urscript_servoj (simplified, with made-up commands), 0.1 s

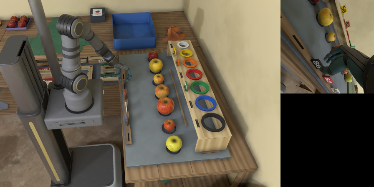R joints -47 3 11 143 -63 48 101, 299 161 73, 0 -34 -94, 100 0 0, 22, tips 13 22 104, 17 56 105, 4 57 106. Torso joints 512. Base. Camera 279 -925 1028, 7 71 -70, 99 -10 0
servoj([-0.8124, 0.0602, 0.1987, 2.4918, -1.0985, 0.8442, 1.7633])
rq_move(186)
set_thumb([0.013, 0.022, 0.104])
set_index([0.017, 0.056, 0.105])
set_middle([0.004, 0.057, 0.106])
set_torso([0.512])
set_base([0.000, 0.000, 0.0000])

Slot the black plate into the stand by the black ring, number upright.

servoj([-0.8145, 0.0866, 0.1981, 2.4956, -1.1255, 0.8351, 1.8017])
rq_move(194)
set_thumb([0.013, 0.024, 0.104])
set_index([0.017, 0.053, 0.105])
set_middle([0.004, 0.054, 0.106])
set_base([0.000, 0.000, 0.0001])
